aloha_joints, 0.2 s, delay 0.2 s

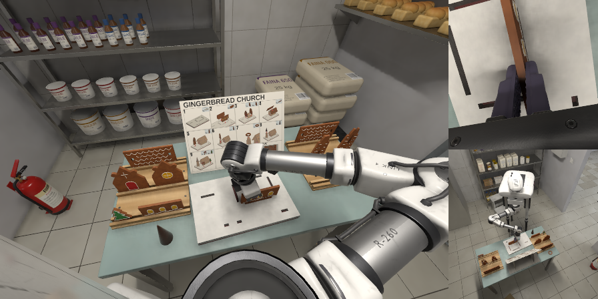R joints 50 100 -101 140 -103 91 146, 577 35 79, 18 -27 -95, -83 -55 0, 8. Torso joints 674. Base. Head 19 47. Camera 245 26 637, 64 22 -73, 32 -95 0
[0.880, 1.745, -1.759, 2.440, -1.790, 1.590, 2.556, 0.07, 0.674, 0.000, 0.000, 0.000, 0.331, 0.821]

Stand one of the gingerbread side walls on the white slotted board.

[0.873, 1.732, -1.791, 2.436, -1.821, 1.581, 2.565, 0.07, 0.674, 0.000, 0.000, 0.000, 0.330, 0.821]
